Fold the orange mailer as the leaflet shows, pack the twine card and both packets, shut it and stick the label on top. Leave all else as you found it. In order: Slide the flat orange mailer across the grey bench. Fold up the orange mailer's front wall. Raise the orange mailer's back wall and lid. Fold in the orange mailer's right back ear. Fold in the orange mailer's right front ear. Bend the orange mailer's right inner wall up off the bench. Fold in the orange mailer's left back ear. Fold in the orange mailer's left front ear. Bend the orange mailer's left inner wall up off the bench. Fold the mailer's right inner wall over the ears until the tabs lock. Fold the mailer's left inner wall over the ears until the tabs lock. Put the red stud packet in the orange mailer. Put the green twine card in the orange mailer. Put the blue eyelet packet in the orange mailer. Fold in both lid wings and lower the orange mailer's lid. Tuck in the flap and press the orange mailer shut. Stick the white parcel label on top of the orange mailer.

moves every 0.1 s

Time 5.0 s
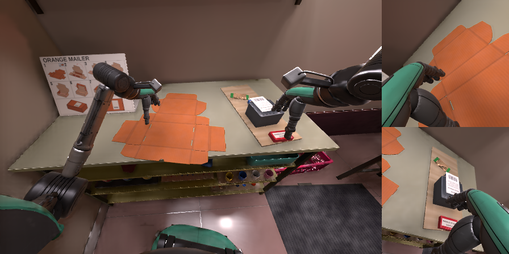C547 R571567321500600501516499599096t515488623i521606624m504606625r487607622l472604602e623557244 L463583352501600501485501401096t515512623i521394624m504394625r487393622l472396602e417586274 E510540

hold
hold
R500501500e500497497 L500501500e500497496
Re500493494 Le499493493
Re500488491 Le499489490
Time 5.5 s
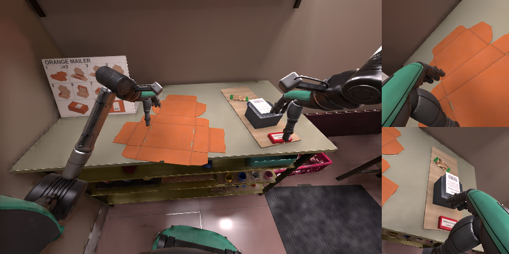C546 R571569322500600501516499599096t515488623i521606624m504606625r487607622l472604602e623558244 L463586353501600501484501401096t515512623i521394624m504394625r487393622l472396602e417588274 E510540

R500501499e500486490 Le499487488
Re499484488 Le499484487
Re499483488 Le499483486
Re499483489 L500501500e499482487
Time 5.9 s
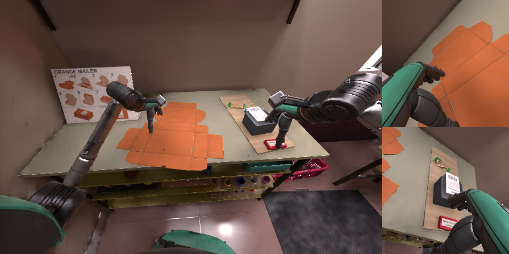C544 R572578326500600501516499599096t515488623i521606624m504606625r487607622l472604602e623561243 L463595356501600501484501401096t515512623i521394624m504394625r487393622l472396602e417590272 E510540

Re499484490 Le499483488
R500500499e499485492 L500500500e500485490
Re499488493 Le500488492
Re499491495 L500499500e500491494
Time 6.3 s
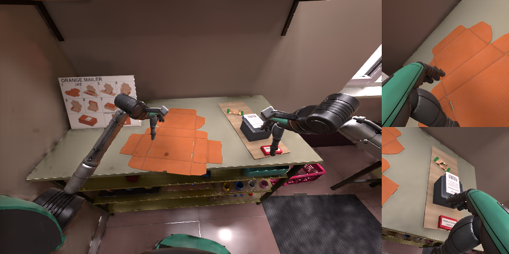C543 R572586328500600501516499599096t515488623i521606624m504606625r487607622l472604602e623562242 L464603359501600501484501401096t515512623i521394624m504394625r487393622l472396602e418592271 E510540

R500499500 Le500494497
hold
L500500500
hold
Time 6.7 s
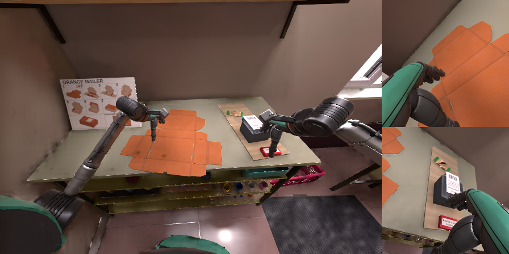C543 R572587328500600501516499599096t515488623i521606624m504606625r487607622l472604602e623562242 L464604359501600501484501401096t515512623i521394624m504394625r487393622l472396602e418592270 E510540

hold
hold
Le505503499
Le516510497
Le527515495
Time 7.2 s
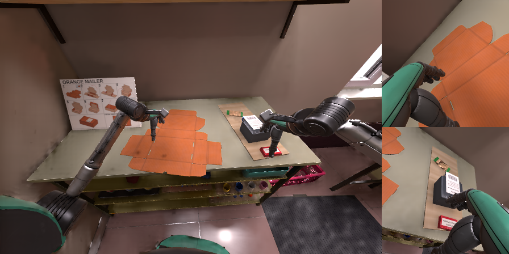C543 R572587328500600501516499599096t515488623i521606624m504606625r487607622l472604602e623562242 L464604359501600501484501401096t515512623i521394624m504394625r487393622l472396602e420593270 E510540

L500500499e533516494
Le535515494
L499501499e536513494
Le530509496
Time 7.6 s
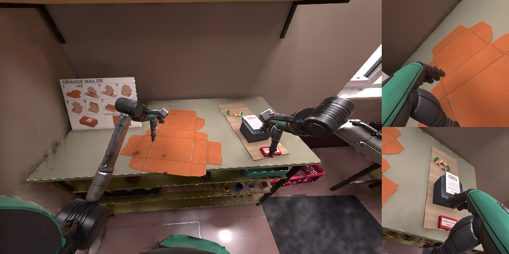C543 R572587328500600501516499599096t515488623i521606624m504606625r487607622l472604602e623562242 L464604359501600501484501401096t515512623i521394624m504394625r487393622l472396602e434599267 E510540

hold
hold
hold
Re497506500
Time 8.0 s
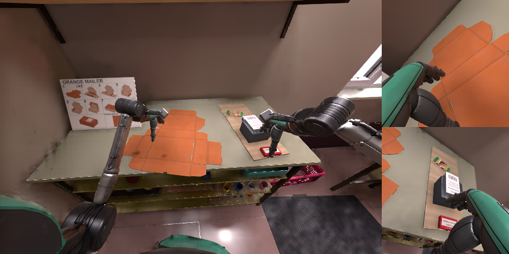C543 R572587328500600501516499599096t515488623i521606624m504606625r487607622l472604602e623562242 L464604359500600501484501401096t515512623i521394624m504394625r487393622l472396602e438600267 E510540

R499500500e491517501
Re486527501
Re481532501
Re478533502
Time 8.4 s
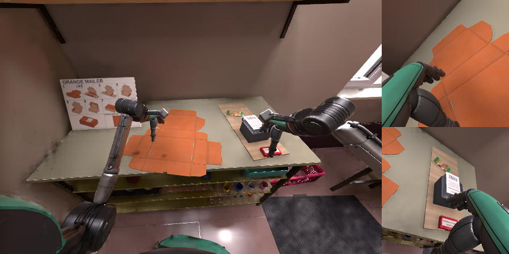C543 R572587328500600501516499599096t515488623i521606624m504606625r487607622l472604602e618572242 L464604359500600501484501401096t515512623i521394624m504394625r487393622l472396602e438600267 E510540

R500499500e475532502
Re478526502
hold
hold
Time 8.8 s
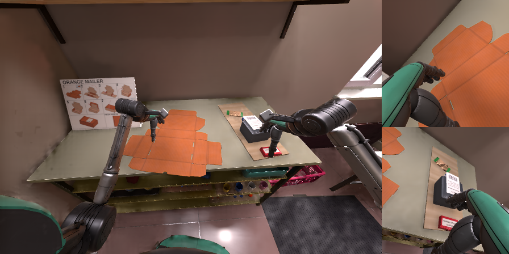C543 R572587328499600501516499599096t515488623i521606624m504606625r487607622l472604602e610582242 L464604359500600501484501401096t515512623i521394624m504394625r487393622l472396602e438600267 E510540

hold
B500499501
B499496510
B497489525
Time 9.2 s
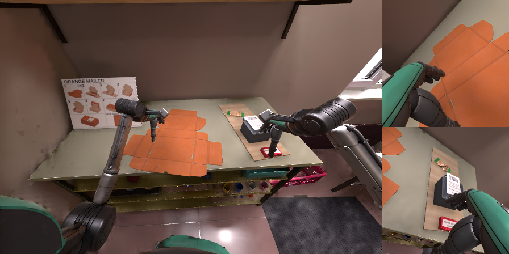C543 R572587328500600501516499599096t515488623i521606624m504606625r487607622l472604602e611581242 L464604359500600501484501401096t515512623i521394624m504394625r487393622l472396602e438600267 E510540

B496482543
L502499498500500500500 B495475557
B495471567
B494469572
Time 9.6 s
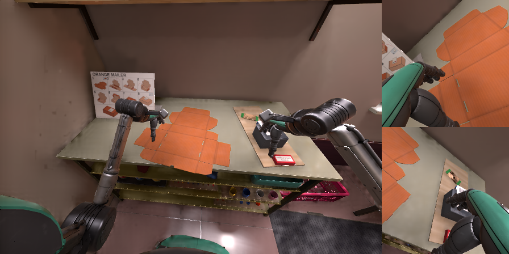C543 R572587329500600501516499599096t515488623i521606624m504606625r487607622l472604602e609581241 L464604359500600501484501401096t515512623i521394624m504394625r487393622l472396602e438601269 E510540

B495470573
B495472568
L499500501 B495475558
B496481544
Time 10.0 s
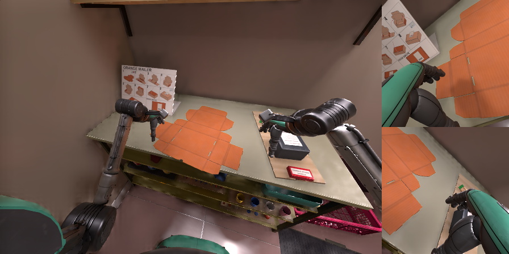C543 R572587328500600501516499599096t515488623i521606624m504606625r487607622l472604602e610581241 L464604359501600501484501401096t515512623i521394624m504394625r487393622l472396602e438601268 E510540

B497488528
hold
hold
hold
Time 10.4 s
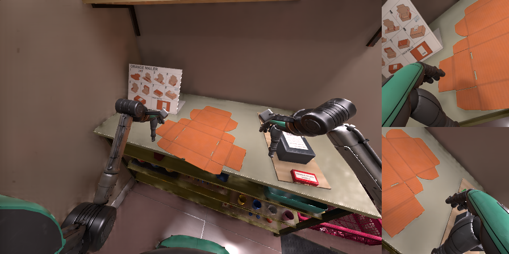C543 R572587328500600501516499599096t515488623i521606624m504606625r487607622l472604602e611581243 L464604359501600501484501401096t515512623i521394624m504394625r487393622l472396602e438601267 E510540

hold
hold
hold
hold
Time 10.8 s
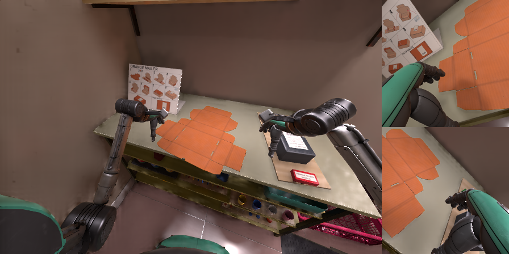C543 R572587329500600501516499599096t515488623i521606624m504606625r487607622l472604602e610581243 L464604359500600501484501401096t515512623i521394624m504394625r487393622l472396602e438600267 E510540

hold
hold
E488503
E465508
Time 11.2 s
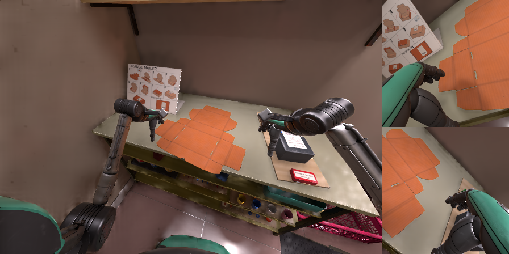C543 R570587330500600501514499599096t515488623i521606624m504606625r487607622l472604602e610581245 L461604359500600501486501401096t515512623i521394624m504394625r487393622l472396602e437600266 E509540

E441514
E432516
E446513
hold
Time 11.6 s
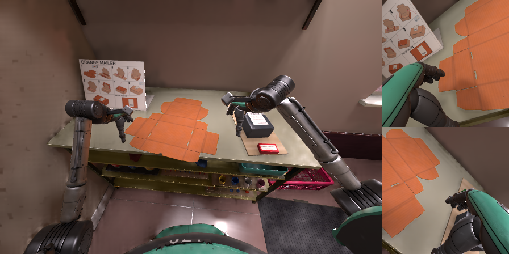C546 R544586343500600501490499599096t515488623i521606624m504606625r487607622l472604602e603580270 L431603345500600501510501401096t515512623i521394624m504394625r487393622l472396602e431599249 E495543

hold
hold
hold
hold
hold
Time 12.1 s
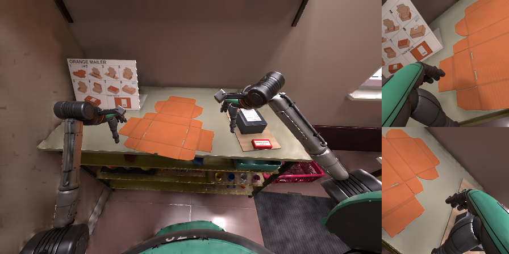C547 R541586345500600501487499599096t515488623i521606624m504606625r487607622l472604602e602580273 L428602343500600501513501401096t515512623i521394624m504394625r487393622l472396602e430599247 E493544

R491512513499505500500t500501501i500499501m500498500r500498500l500499501 L498503520499504501500
R483524526498510500500t500507501i500493501m500493500r500493500l500495503 L496507540498508502500
R477531534497513500500t500511501i500488501m500488500r500488500l500492504 L494509553498511502500
R477531535497513500500t500515501i500486501m500488500r500488500l500492504 L494509553499511502500
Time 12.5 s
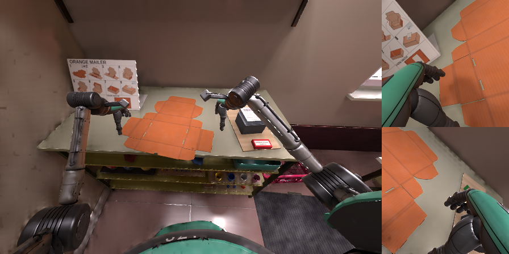C547 R534595354500600497501503600085t515497624i521596626m504597625r488597622l472598606e594582278 L426605358498600498502498400096t515512623i521394624m504394625r487393622l472396602e428594257 E493544

R477530533498513500500t500513500i500488500m500488500r500488500l501492504 L494508552499511502500
R478531531498512500500t500512500i500489500m500488500r500488500l501493503 L495509550499511502500
R481534529498511500500t500513500i500489500m500488500r500488500l501490502 L497513549499511502500
R484538526499510500500t500507500i500490500m500488500r500489500l500488501 L498520546500510502500e499464534
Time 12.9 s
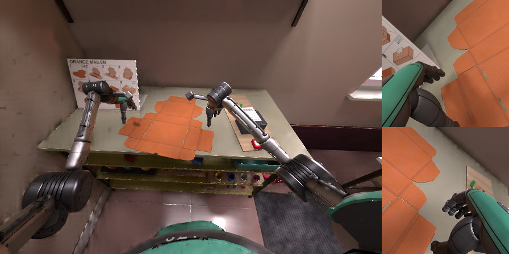C547 R526608367499600493517507598055t515512624i521581626m504582625r488582622l473587609e580584286 L424610378494600496487495401096t515512623i521394624m504394625r487393622l472396602e428581274 E493544

R489543519499507500500t500504500i500495500m500495500r500495500l500490500 L498532535500507502500
R493544512500504500500t500503500i500497500m500496500r500496500l499496500 L497539521
R497530505m500498500l500498500 L500529509
R499512501501501500500i500497500
